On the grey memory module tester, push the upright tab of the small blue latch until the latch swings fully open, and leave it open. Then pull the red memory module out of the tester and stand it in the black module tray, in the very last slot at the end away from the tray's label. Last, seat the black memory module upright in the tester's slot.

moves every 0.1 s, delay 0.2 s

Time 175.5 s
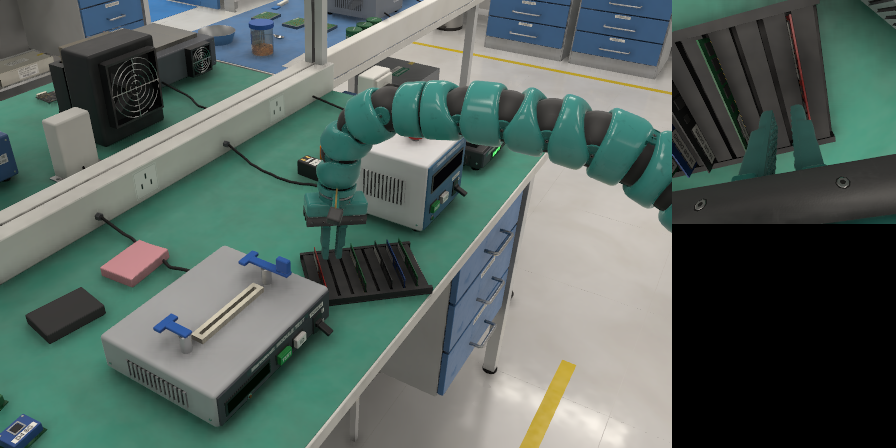C533 R499688507494600500402494481015e549603485

R541499506499500497500e537509514
R539500505499499497500e536514514
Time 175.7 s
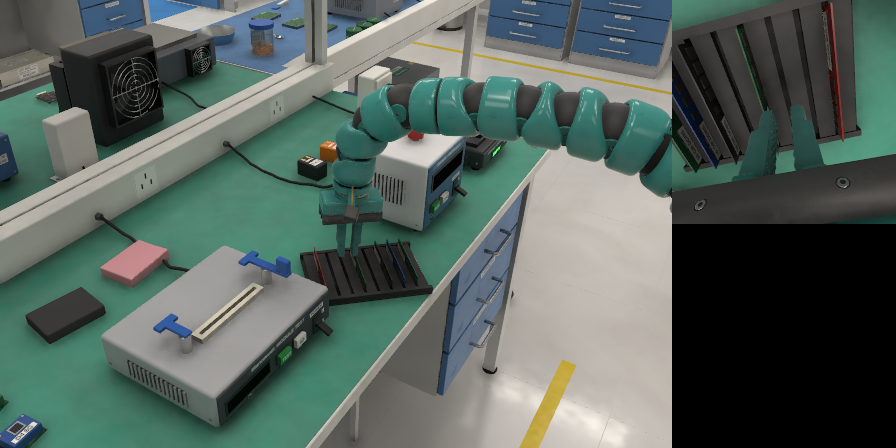C533 R507688509496600501402497481015e555602487

R530502504e528516512
R520504501499500499500e519516509
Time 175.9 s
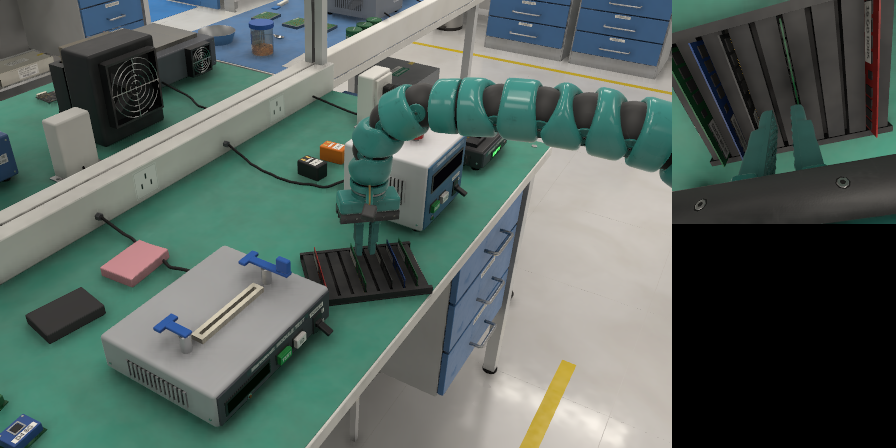C533 R516688510499600501402499481015e563604489

R509502500e508511506
Re501503503
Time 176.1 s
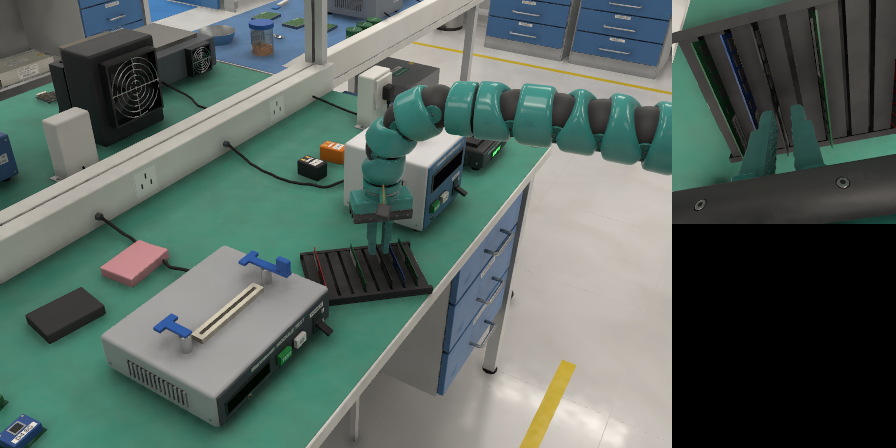C533 R521689511500600501402500480015e570607491

R501499499
hold
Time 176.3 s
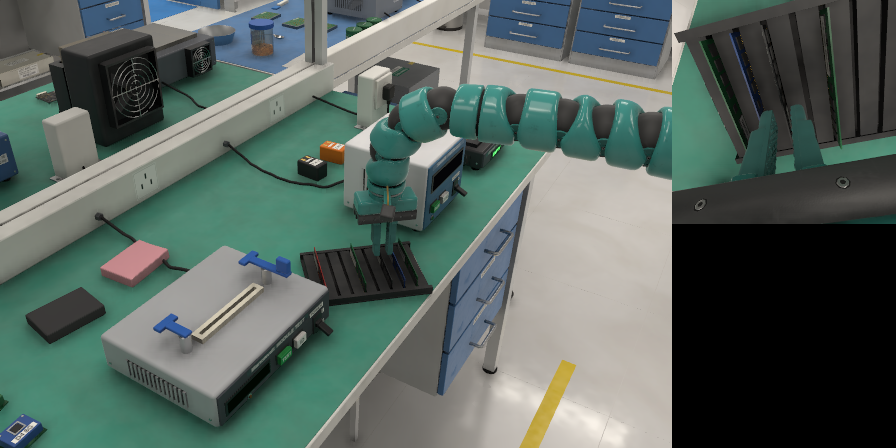C533 R522690511500600500402500481015e572609492

R501499499
R501502500
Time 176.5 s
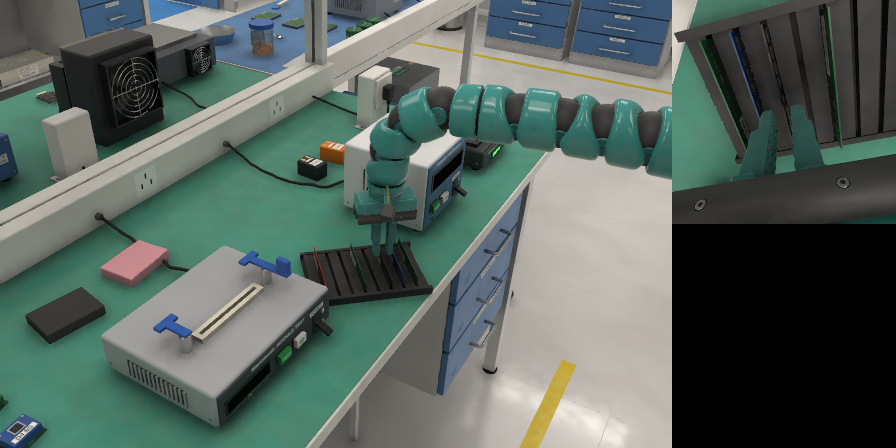C533 R522690511500600500402500481015e572609492

R501505500
R501508500e500511504
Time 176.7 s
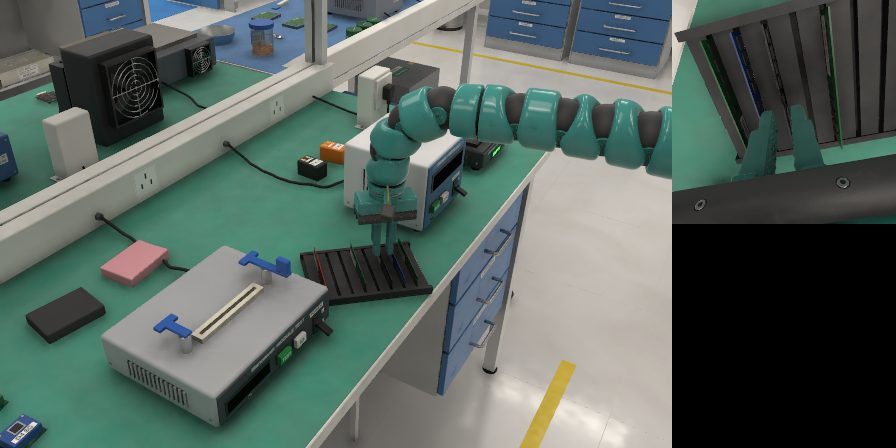C533 R522690511500600500402500481015e572609492

R502509499e501513503
R502509499e501513502
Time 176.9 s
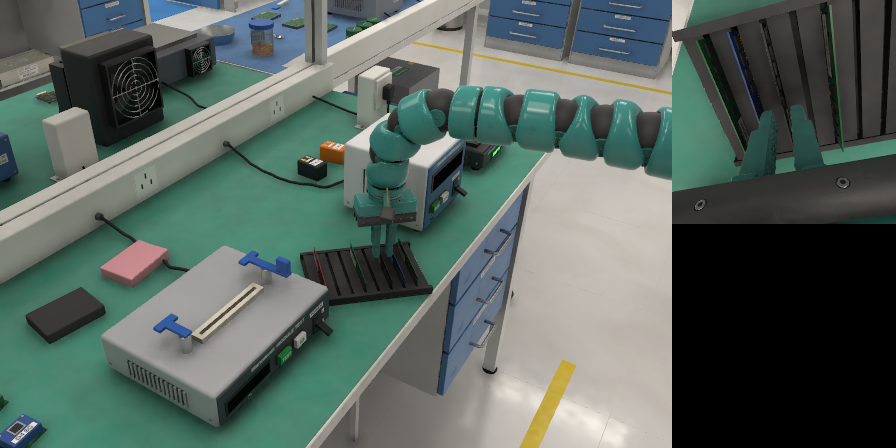C533 R522691511500600500402500480015e572610492

R501507500e501512502
hold
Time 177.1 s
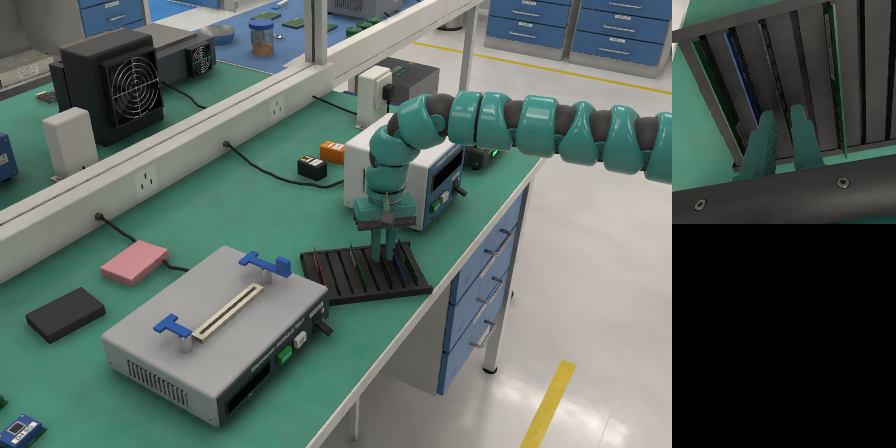C533 R522694511500600500402500480015e572614493

R501500499
R502500499500500500500
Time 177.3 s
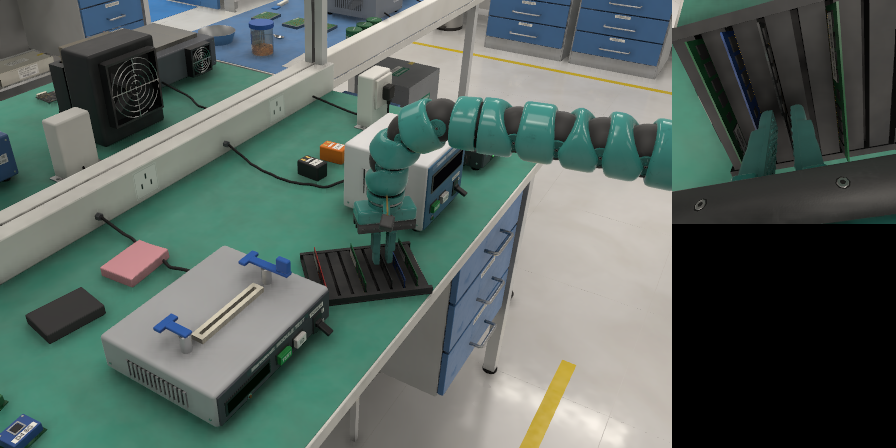C533 R522695512500600500402500481015e573615493

hold
R501498500500500500485
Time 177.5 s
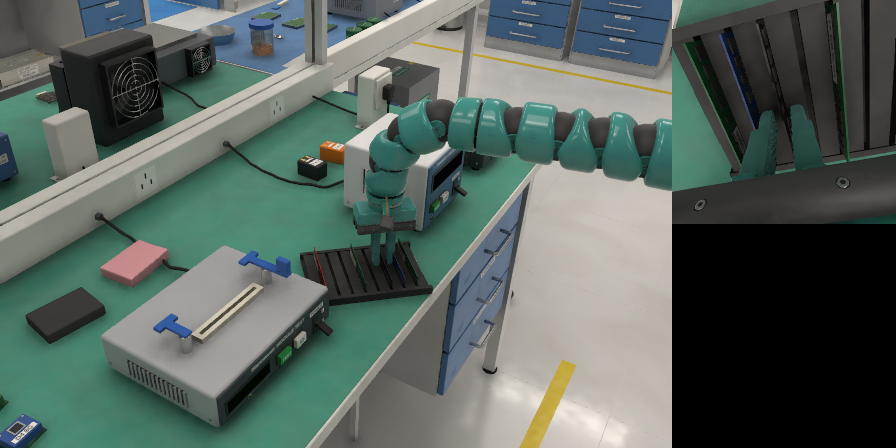C533 R522695511500600500402500480015e572615493

hold
hold
hold
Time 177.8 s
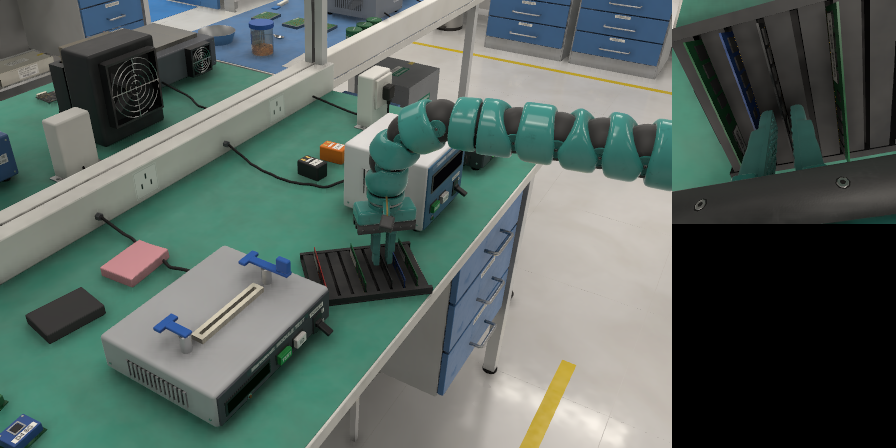C533 R522695512500600500402500480015e572615493

hold
hold
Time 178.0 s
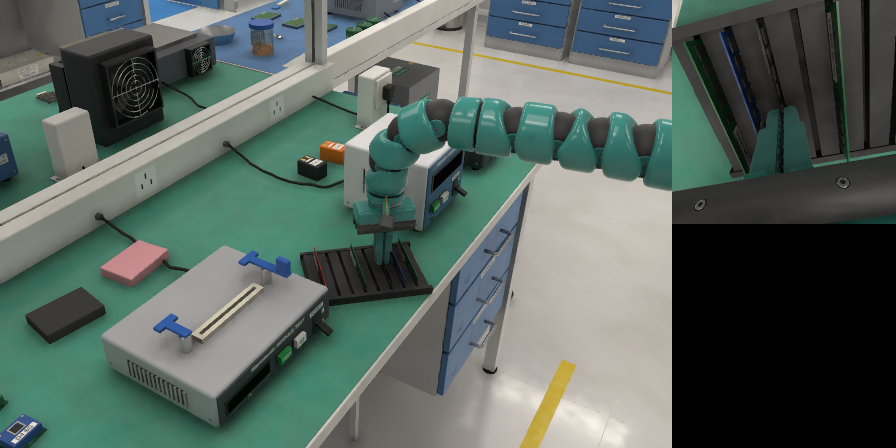C533 R522695512500600500402500480003e572615493

R501497499
R501492499
R501485499
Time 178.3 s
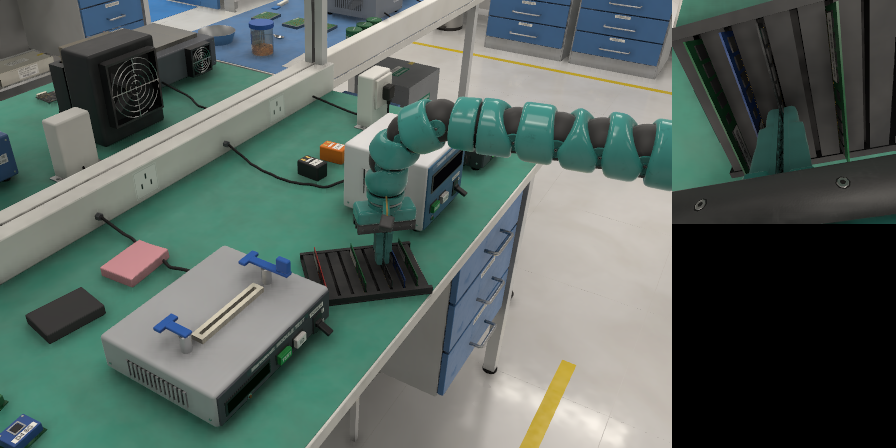C533 R522695512500600500402500480003e572615493

R502476499
R499470496500501500500
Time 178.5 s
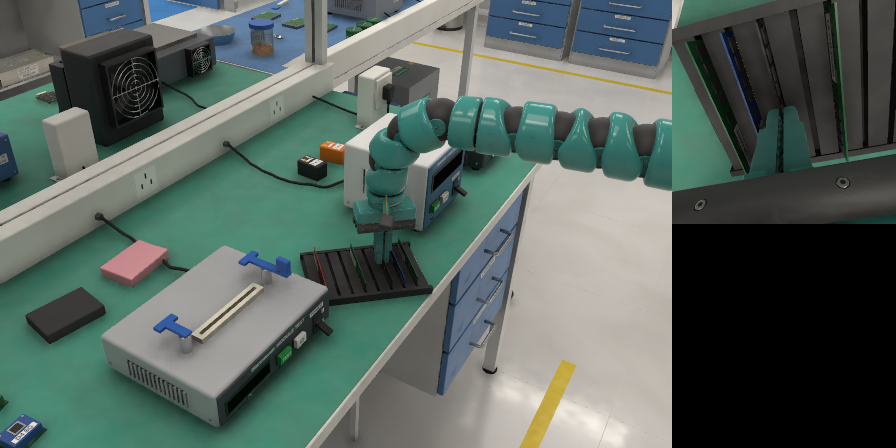C533 R522694511500600500402500480003e573615493

R488468487500505502500
R477470476500508503500
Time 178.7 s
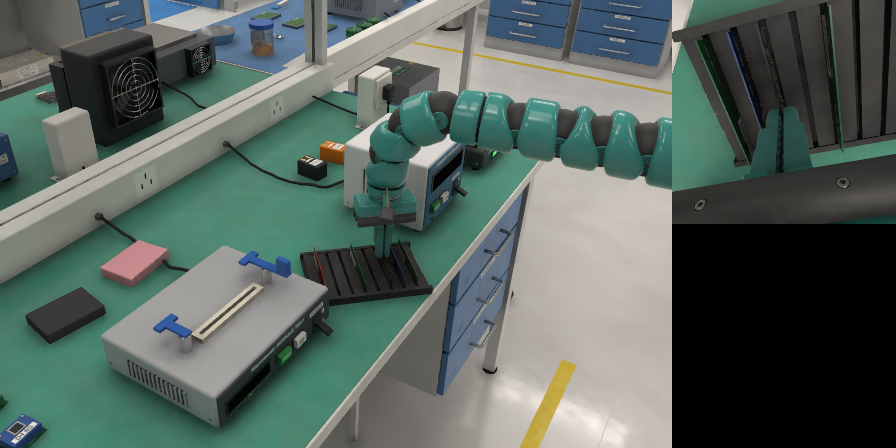C533 R522690511500600500402500481003e573613493

R469473468500511504500
R465475465500513505500
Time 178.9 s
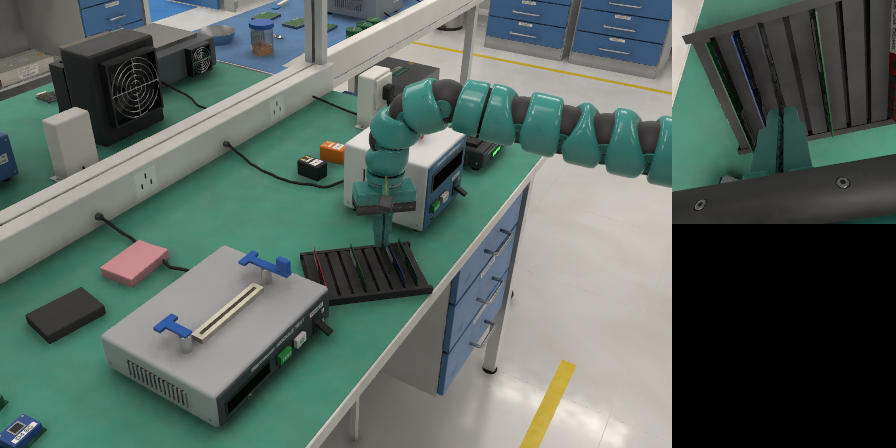C533 R520683510499600500401499484003e573610492

R464475464501513505500
R465475465501513505500
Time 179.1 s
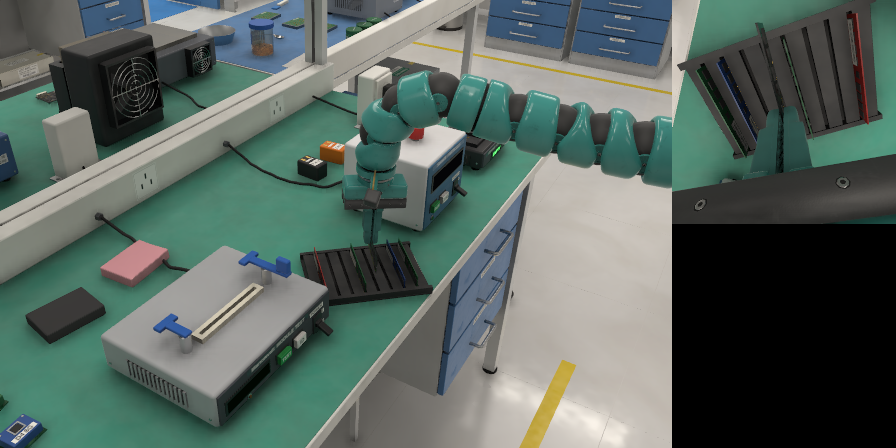C533 R514677503496600501400496491003e569608488

R465476464501513505500
R465476465501513505500
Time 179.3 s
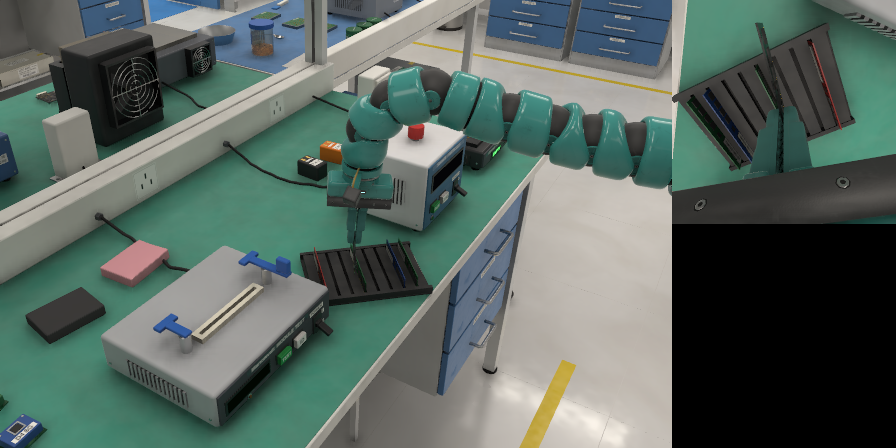C533 R504671494492600502400492503003e562604481

R465476465501513505500
R465478465501513505500
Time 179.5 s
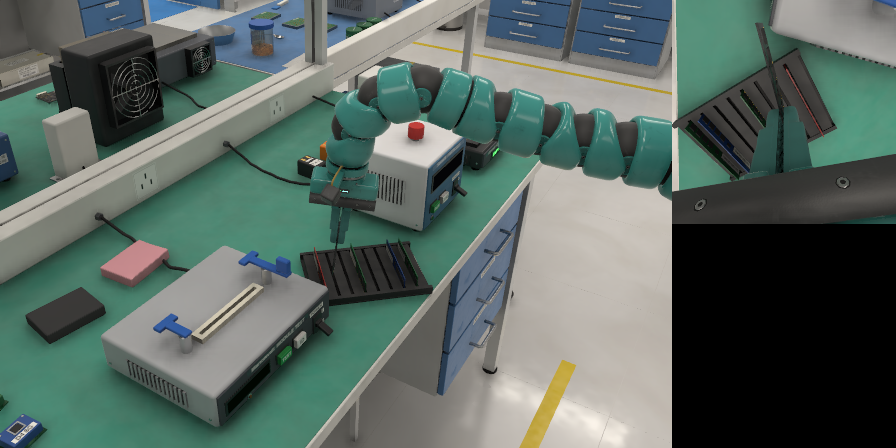C533 R498667488489599503401489511003e560603478

R466482466501513505500
R466486466501512505500
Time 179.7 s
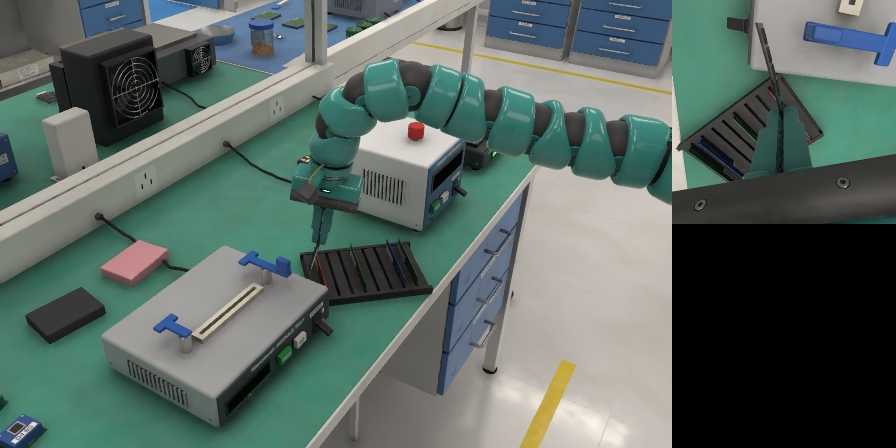C533 R490662481487599505403486520003e554600473

R466490466502512506500
R467495467502512506500
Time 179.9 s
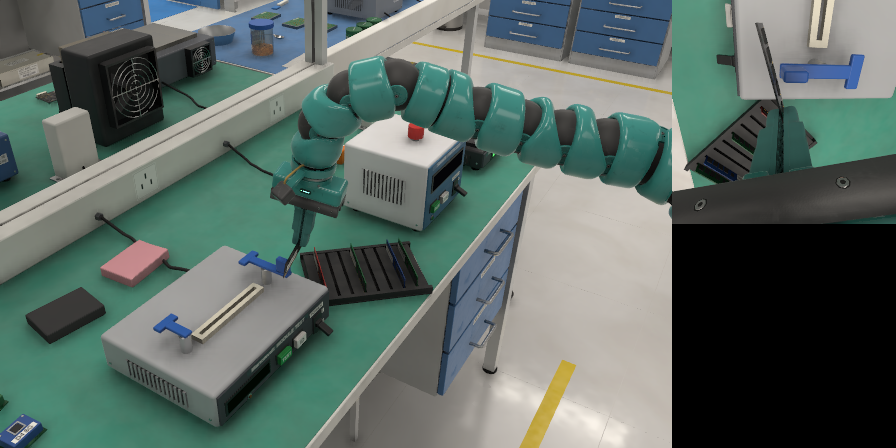C533 R483658474484598507406483530003e548596466

R469500469502512505500e471532467
R470505472501511505500e474537470
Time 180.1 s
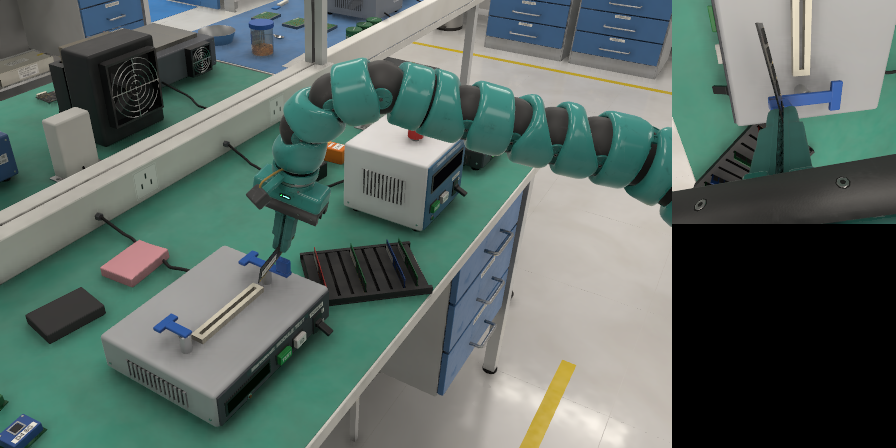C533 R475657467481598509410479538003e543593459

R475517481501510504500e477535473
R482524490501505502500
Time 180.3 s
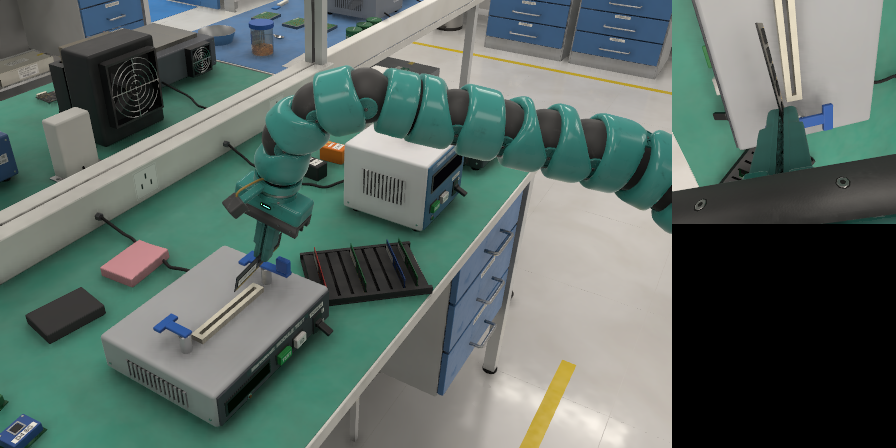C533 R469656460479597512413476543003e538594452

R491523500501502502500e490520493
R495521503
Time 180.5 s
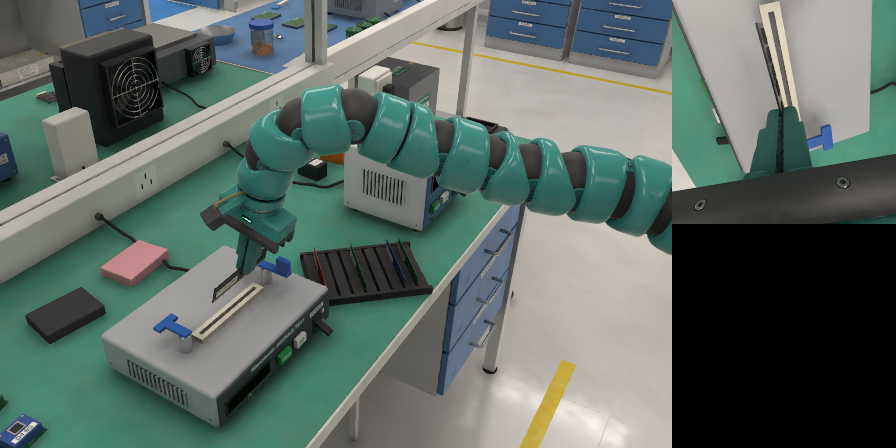C533 R463660455478597513418474551003e533602446

R497521503
R498518503
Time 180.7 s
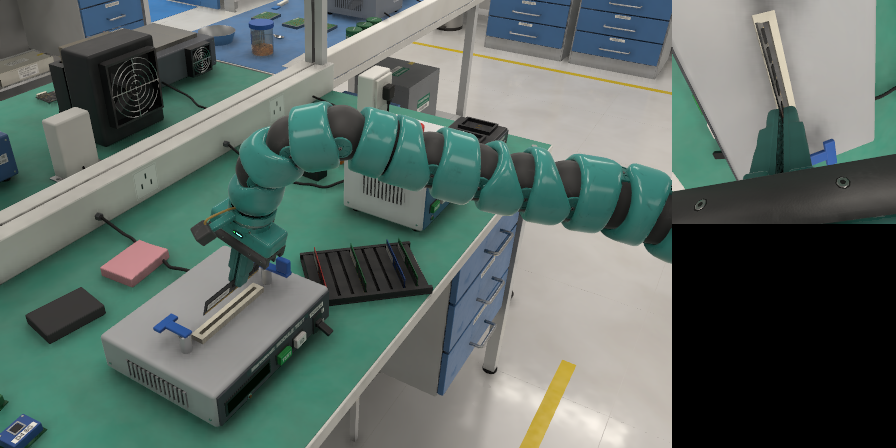C533 R460665455477596514419474552003e531605444

R499508502
hold
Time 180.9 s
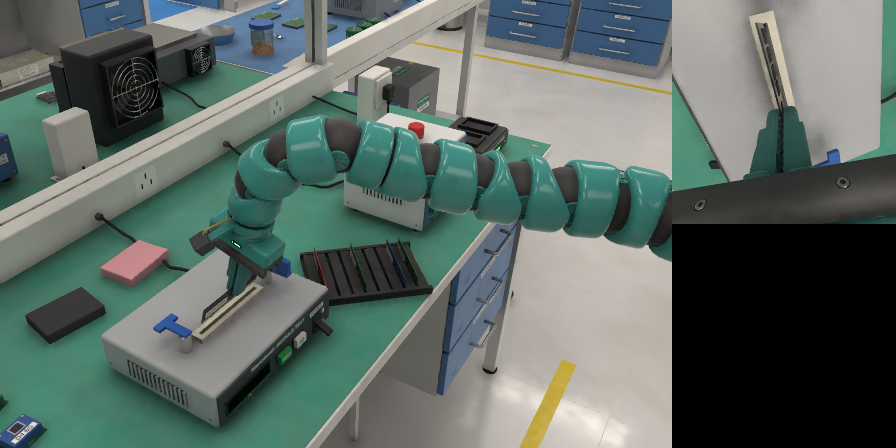C533 R459669456477596514419473552003e530608444

R502498500
hold
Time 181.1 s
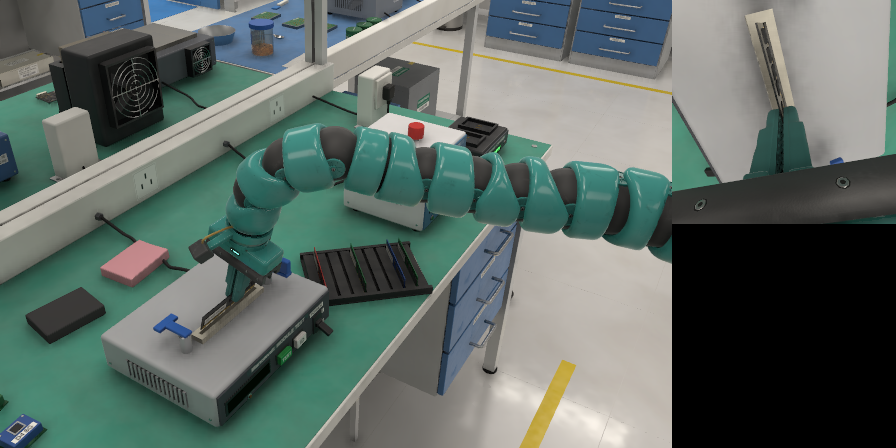C533 R458672456477596514419473552003e529609444

R502500499500500500509
R502501500
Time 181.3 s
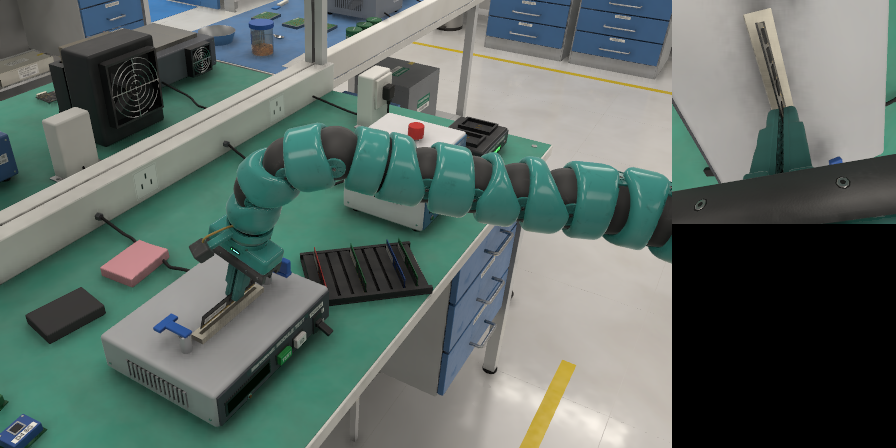C533 R458672456476596514419472552003e529609444

R502503501501499500500
R502504501
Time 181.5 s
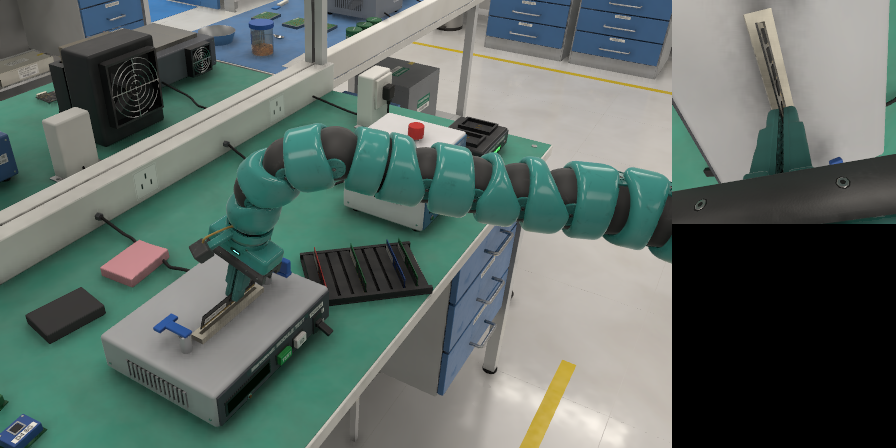C533 R458672456476596514419473552003e529609444

R502504500500500500500
R501503499
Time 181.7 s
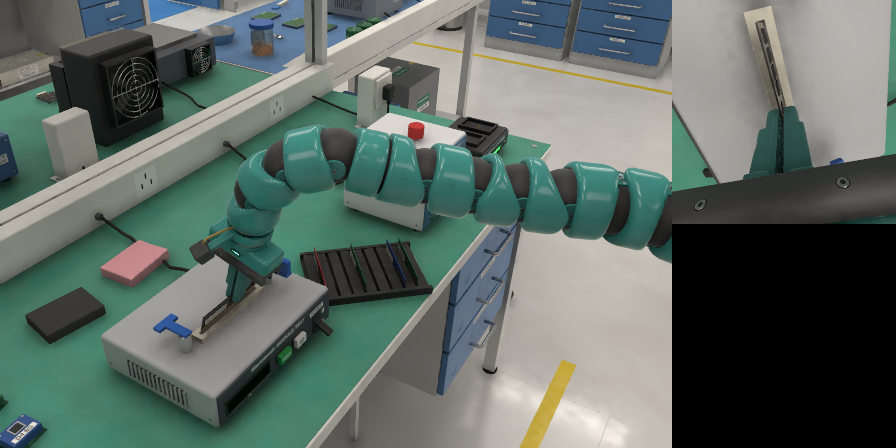C533 R458673457477596515419472551003e529610444

R501503499
R501504499
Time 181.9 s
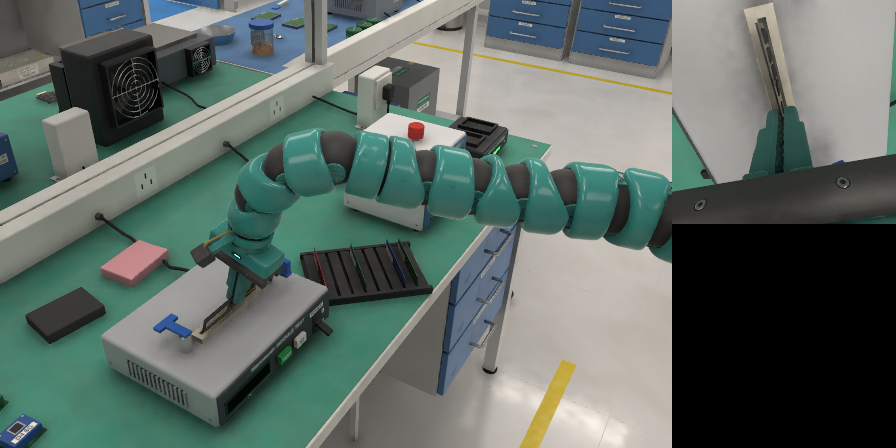C533 R459674457477596515419472551003e529610444

R501504500
hold
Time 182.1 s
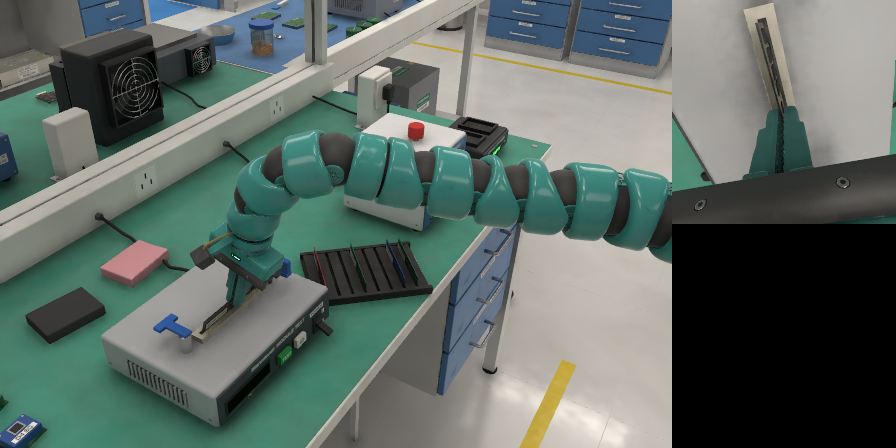C533 R458675457477596514419473551003e529611444

hold
R501499499500500500515
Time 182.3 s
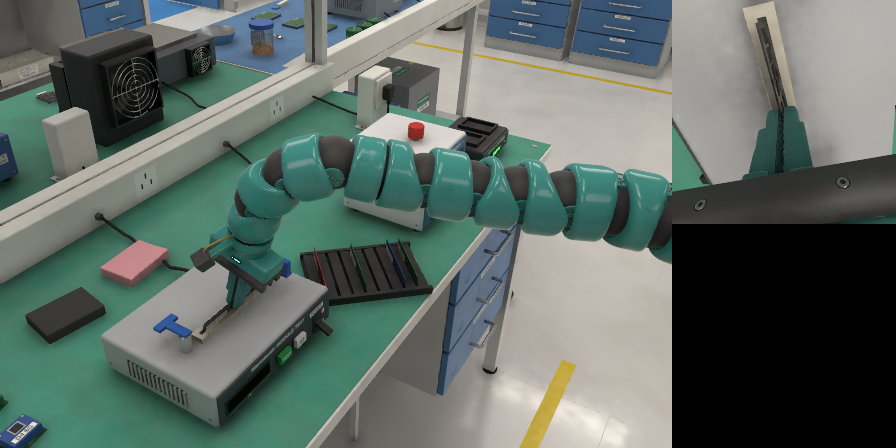C533 R458676457477596514419473551003e529611444

hold
hold
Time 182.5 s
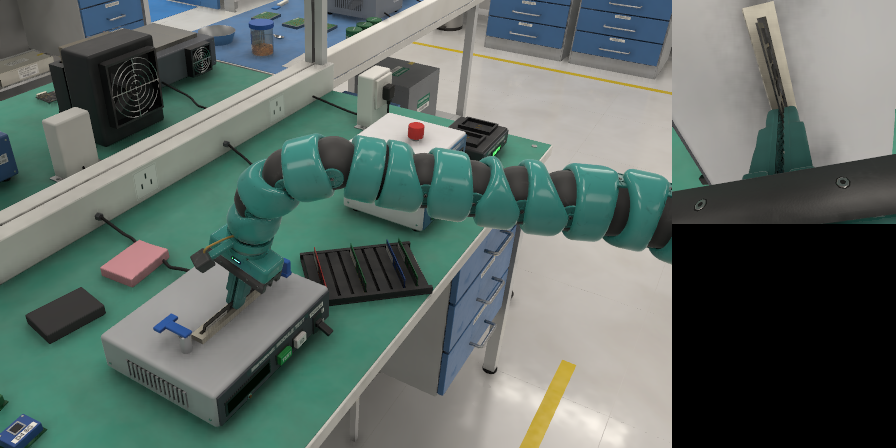C533 R458676457477596515419472551003e529611444

hold
R502499500
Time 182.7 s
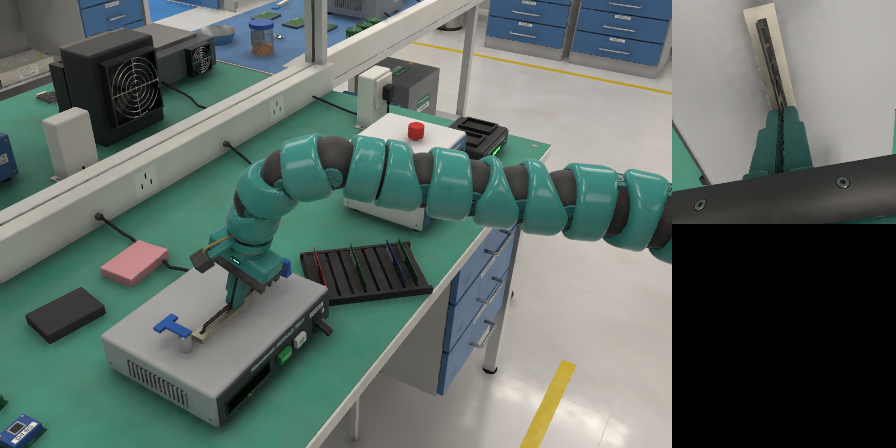C533 R458676457477596514419473551003e529611444

hold
R502498500
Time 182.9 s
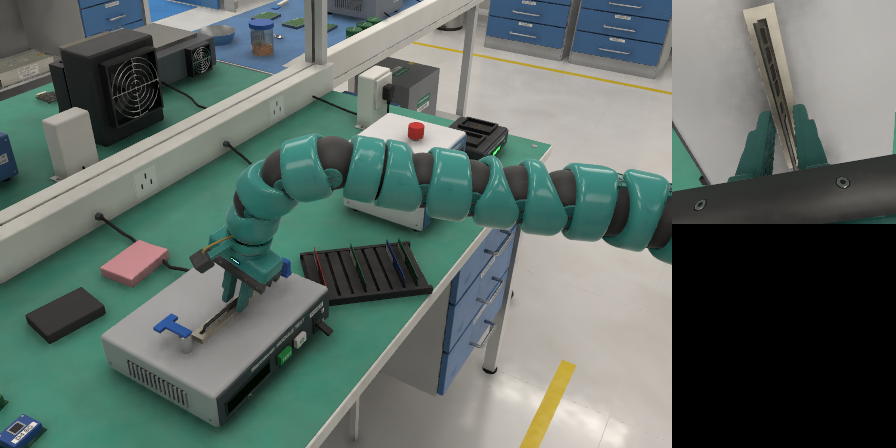C533 R458676457477596514419473551018e529611444

R501494499501500501500
R499492499
R497493500501500501500
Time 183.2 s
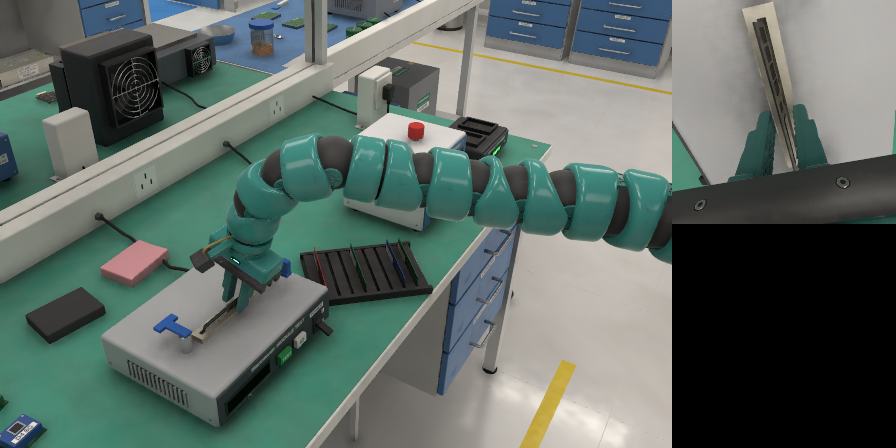C533 R458676457477596515419473551018e529611444

R497495501502500502500
R499498501
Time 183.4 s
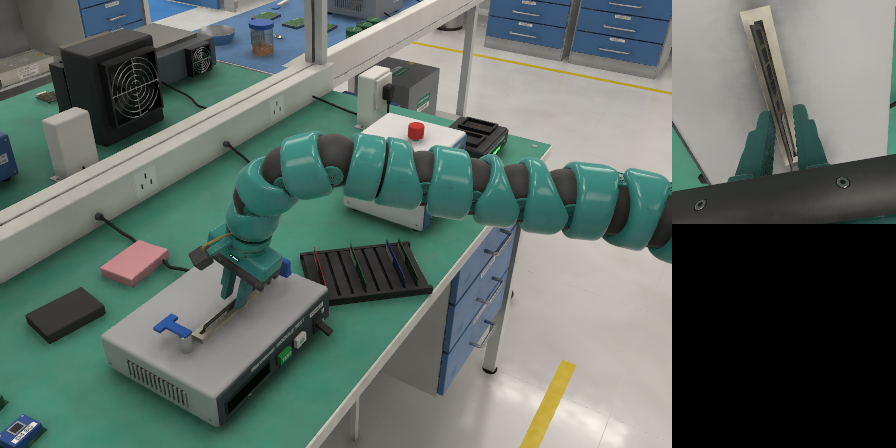C533 R457675457476596515419471551018e529610444

R500499501
R500499501
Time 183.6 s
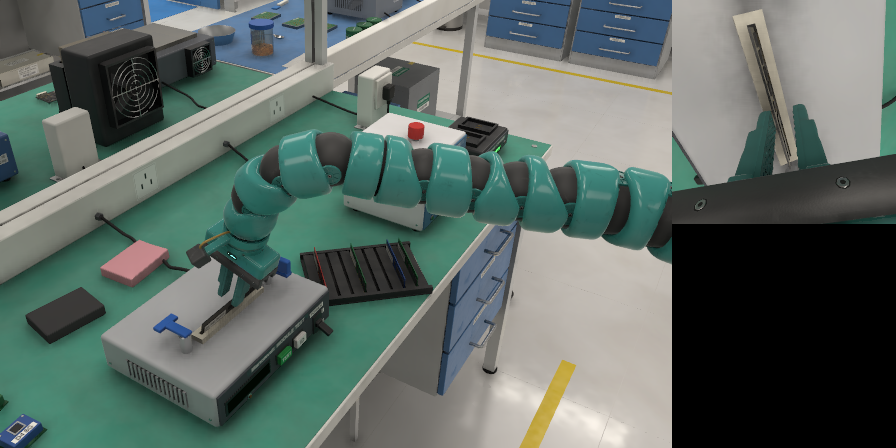C533 R456674458474595517420469551018e529609443

hold
R501498499
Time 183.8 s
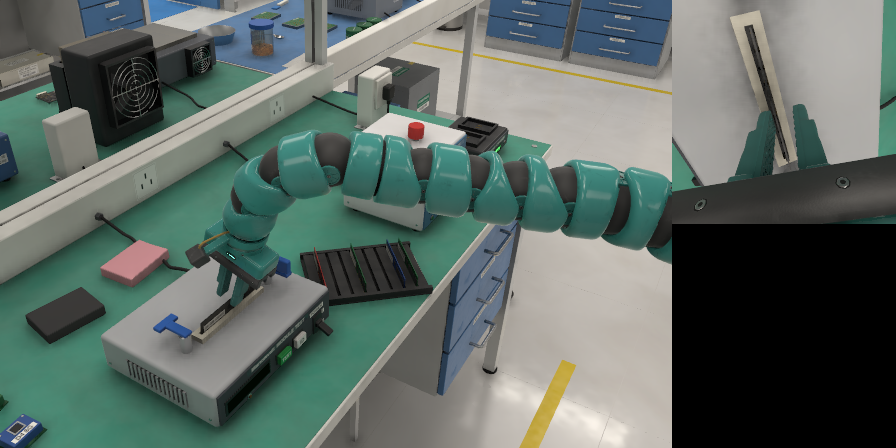C533 R456674458474595517419470551018e528609443

R502496499
R503493498
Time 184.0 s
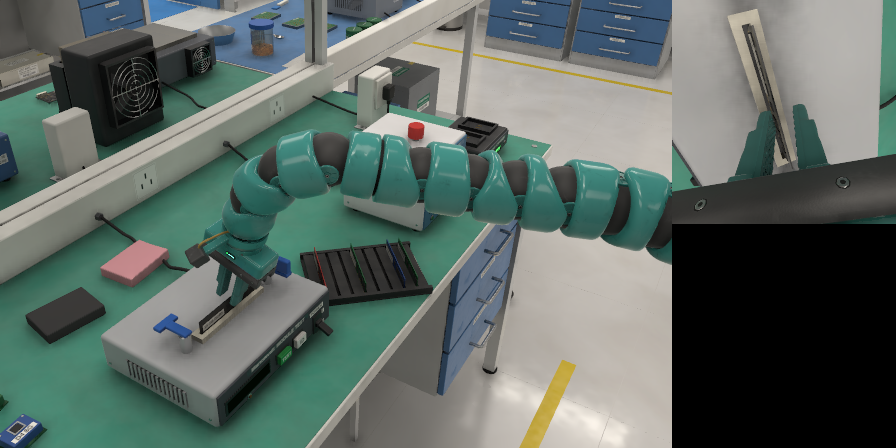C533 R456674458474595517419470551018e528608443

R504490499
R506487497
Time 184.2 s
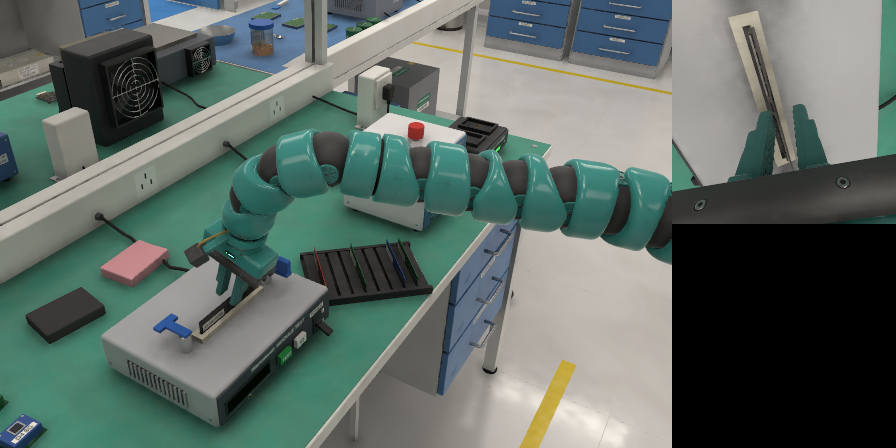C533 R456673458474595517419469551018e528608443

R507487496499500499500
R504491497
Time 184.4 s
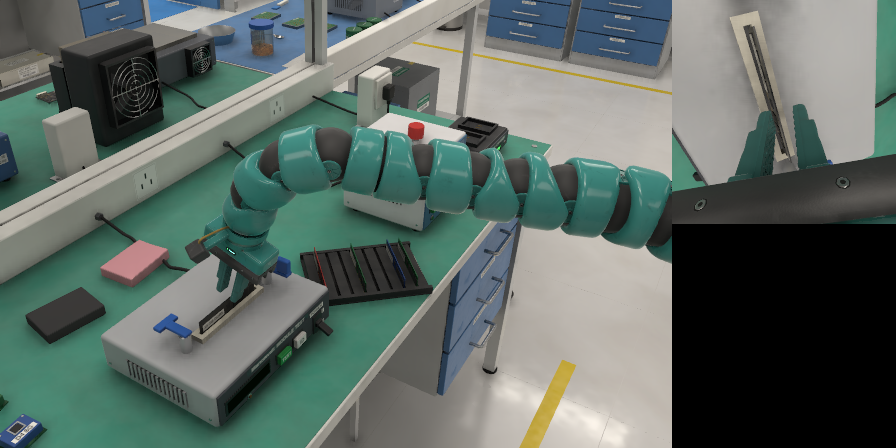C533 R456671458474595517419469551018e528607443

R502496498500500500500
hold
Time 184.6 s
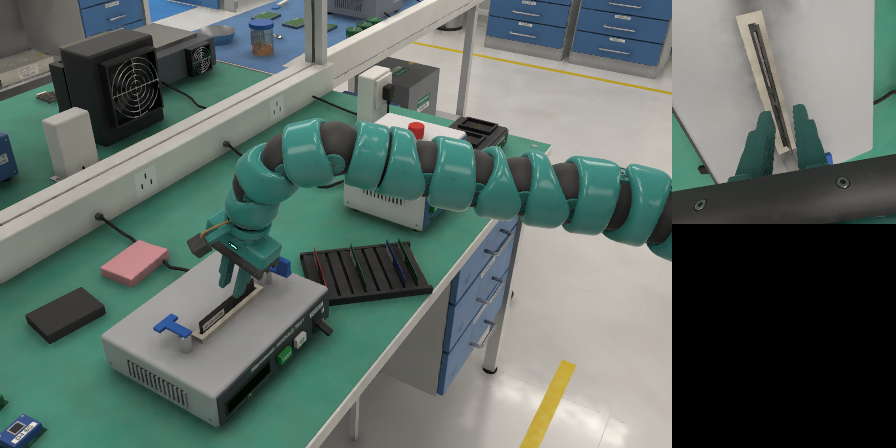C533 R457669457475596516419470551018e529607444

R502499500
R502496498500500500537
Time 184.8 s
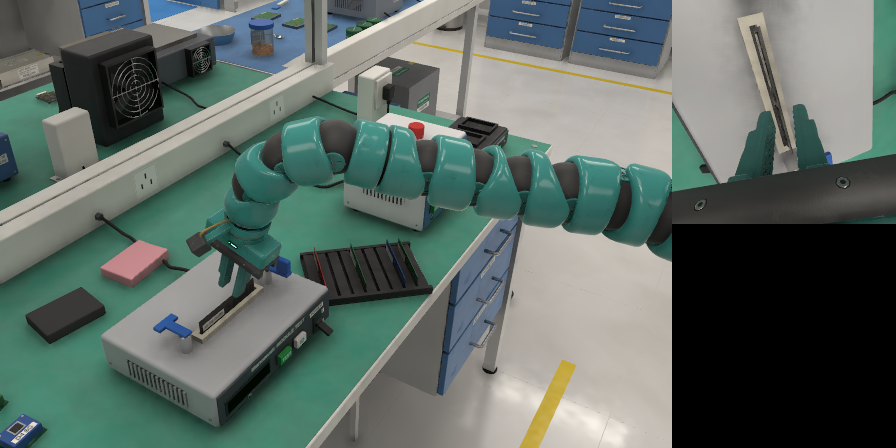C533 R457669457475595516419470551018e529606443

R504489498
R507480498
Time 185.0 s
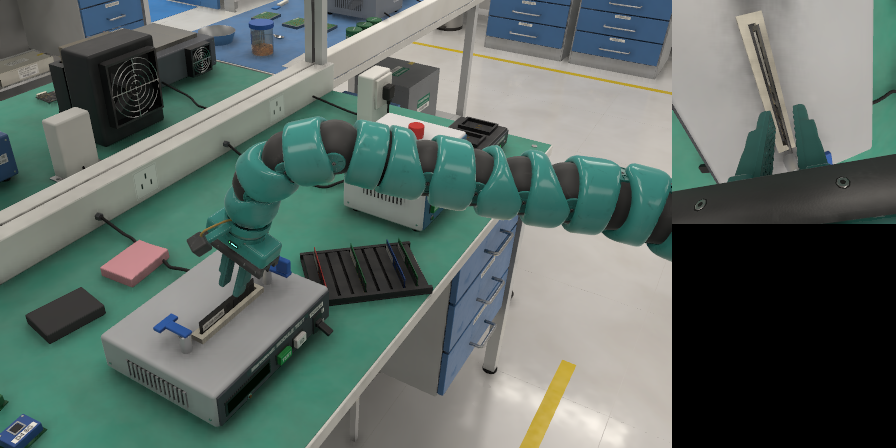C533 R457669457475595516419470551018e529606444

R513471498
R518466497e510499505
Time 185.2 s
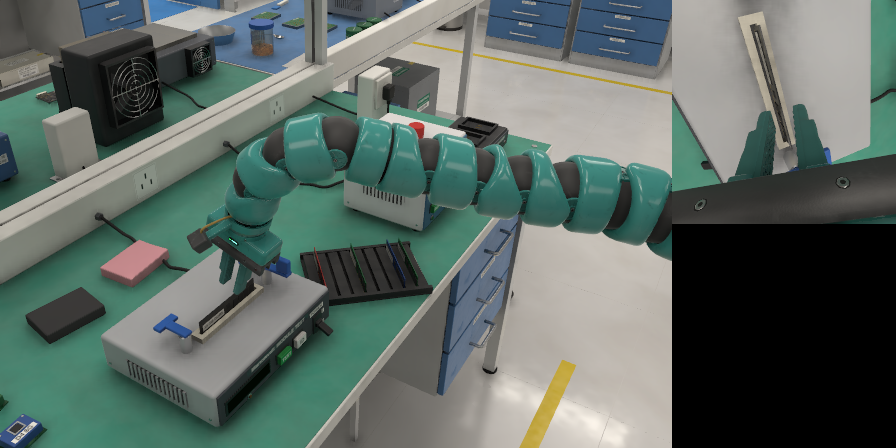C533 R458665457475595516419470551018e530605444

R522466495
R522469495
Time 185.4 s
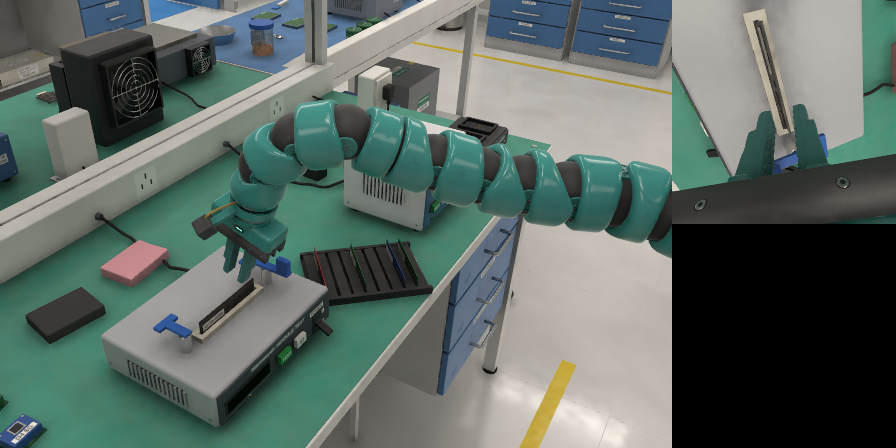C533 R461659457475595517419470551024e532604445

R519474496
R514482498
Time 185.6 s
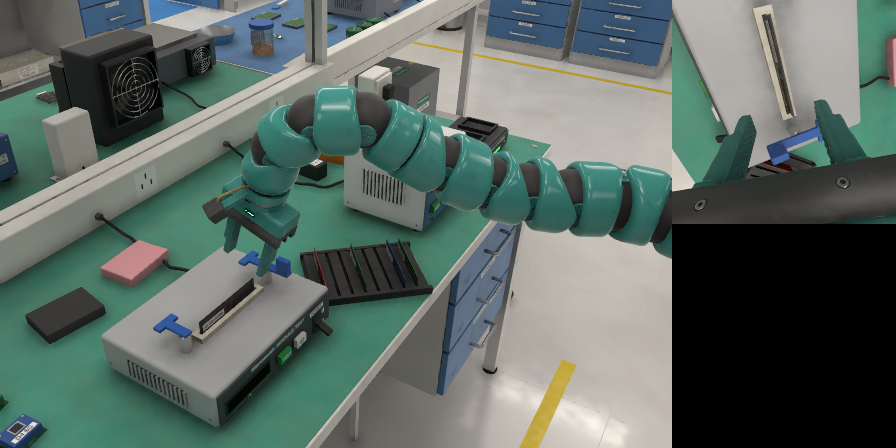C533 R465652455474595516419470551055e535605445

R507491498
Re506479511
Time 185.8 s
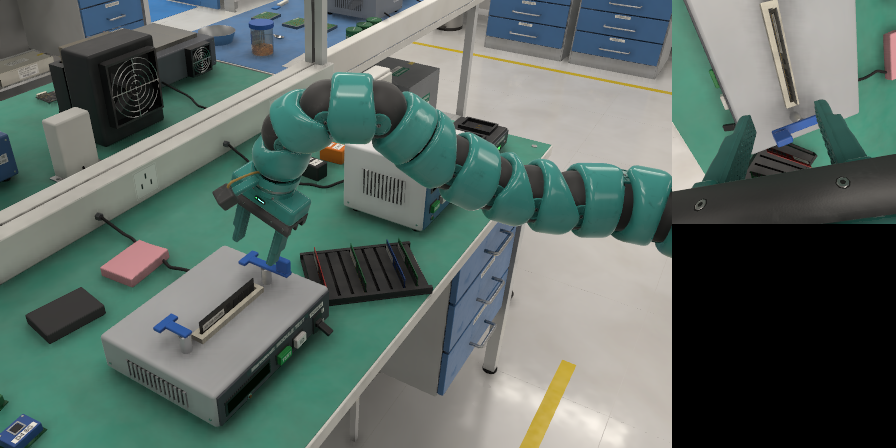C533 R469647455474595516420470551055e537604445

hold
hold
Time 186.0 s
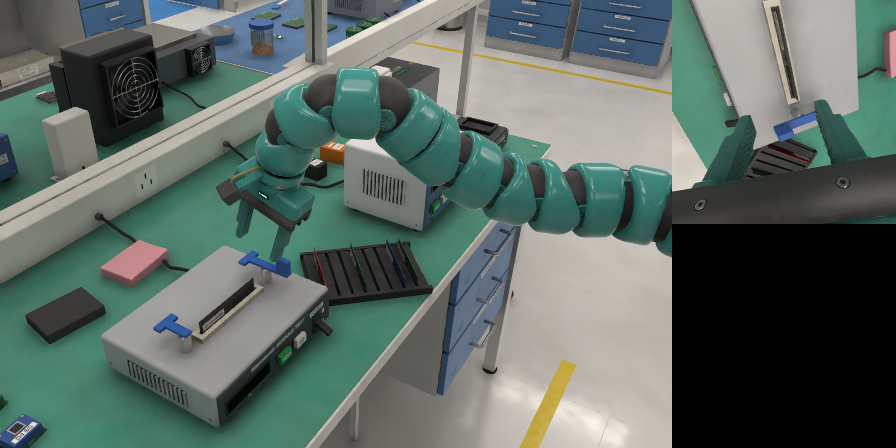C533 R469646454475595516419470551055e538604445

R501498498
hold
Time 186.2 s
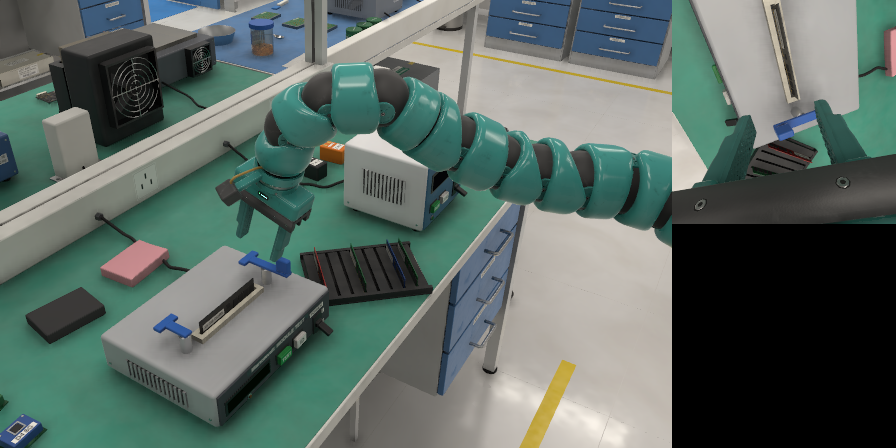C533 R470646454475595516419470551055e539599447

hold
hold
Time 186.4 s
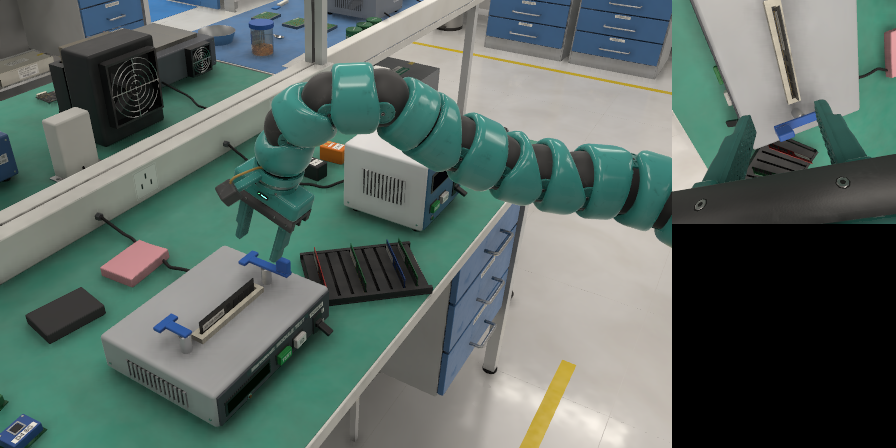C533 R470646454475595516419470551055e539599447

hold
hold
